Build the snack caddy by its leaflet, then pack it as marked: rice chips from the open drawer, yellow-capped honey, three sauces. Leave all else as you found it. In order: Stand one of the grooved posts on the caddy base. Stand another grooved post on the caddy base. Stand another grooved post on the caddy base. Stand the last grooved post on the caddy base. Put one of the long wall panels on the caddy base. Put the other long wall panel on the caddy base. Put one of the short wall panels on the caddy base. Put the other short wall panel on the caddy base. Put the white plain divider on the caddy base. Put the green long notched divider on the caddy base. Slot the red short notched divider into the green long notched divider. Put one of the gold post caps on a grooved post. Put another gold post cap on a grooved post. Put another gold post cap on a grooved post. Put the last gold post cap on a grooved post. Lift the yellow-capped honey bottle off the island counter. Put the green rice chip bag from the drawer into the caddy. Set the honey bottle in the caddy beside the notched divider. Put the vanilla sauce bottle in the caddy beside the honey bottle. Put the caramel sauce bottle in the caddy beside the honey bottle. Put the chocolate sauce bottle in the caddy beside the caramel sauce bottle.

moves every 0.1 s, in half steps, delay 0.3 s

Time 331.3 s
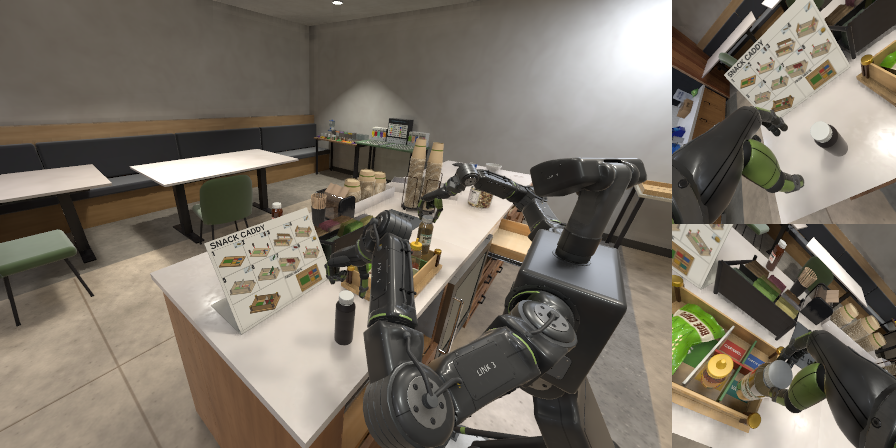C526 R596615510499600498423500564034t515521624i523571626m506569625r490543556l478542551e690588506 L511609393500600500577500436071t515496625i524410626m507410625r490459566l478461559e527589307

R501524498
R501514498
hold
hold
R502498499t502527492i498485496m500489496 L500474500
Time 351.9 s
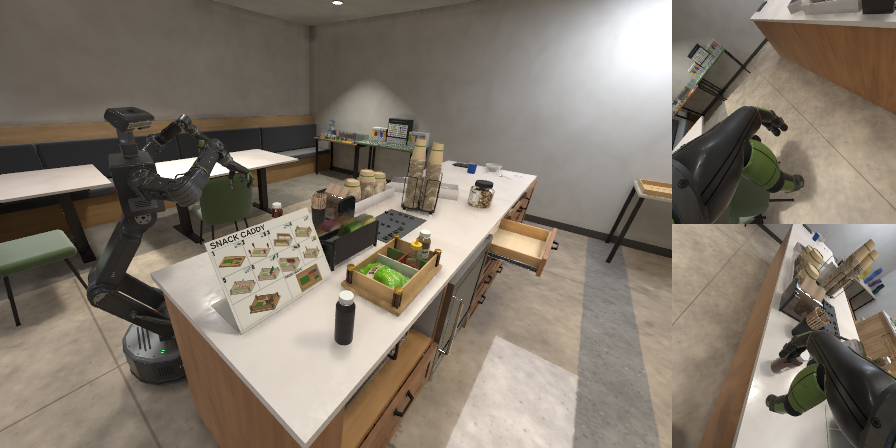C526 R388610579500600500579500561061t515509624i524585626m506585625r490540566l478539559e365587492 L299597695500600500420500440071t515496625i524410625m507410625r490459566l478461559e215585699

R601510503501484498500
R602510505499482498500
R600512505499482498500
R591516504501486498500e520498538
R563522502501490498500
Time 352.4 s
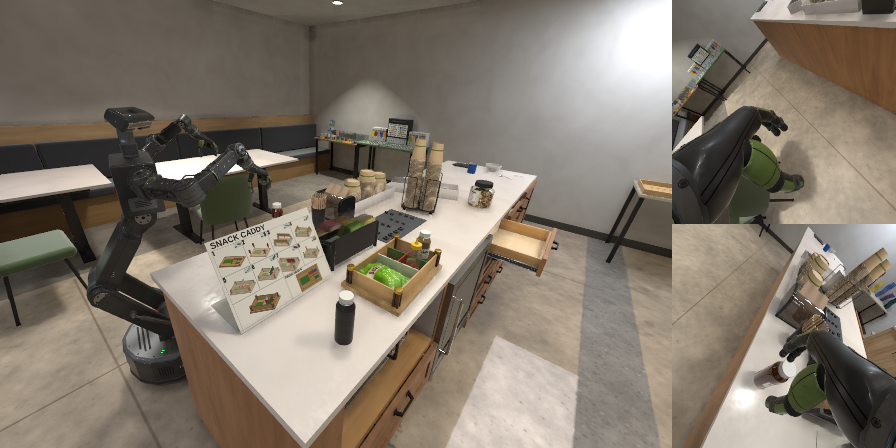C526 R414613580499600500570501572062t515508624i524585626m506585625r490540566l478539559e368589497 L299597695500600500420500440071t515496625i524410626m507410625r490459566l478461559e215585699

R534528500501494498500
R513526500
R502516499
hold
hold
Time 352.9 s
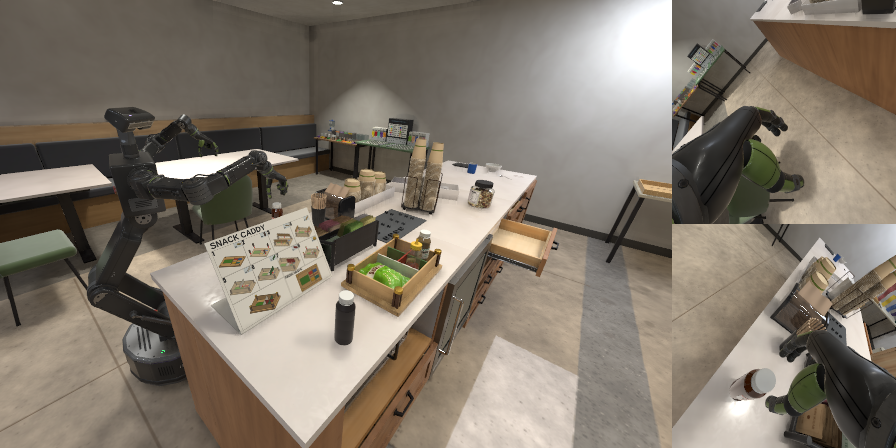C526 R429620581499600500563500577062t515508624i524585626m506585625r490540566l478539559e371590502 L299597695500600500420500440071t515496625i524410625m507410625r490459566l478461559e215585699

R498498501
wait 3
R496518499
R493538498
R495544497
R496538499
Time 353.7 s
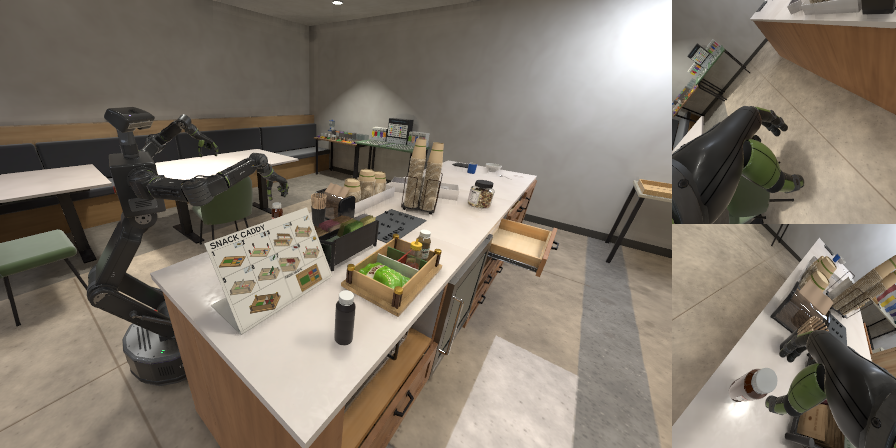C526 R429623582500600500564500577062t515508624i524585626m506585625r490540566l478539559e371591502 L299597695500600500420500440071t515496625i524410626m507410625r490459566l478461559e215585699

R498528501
R498516501
hold
hold
hold
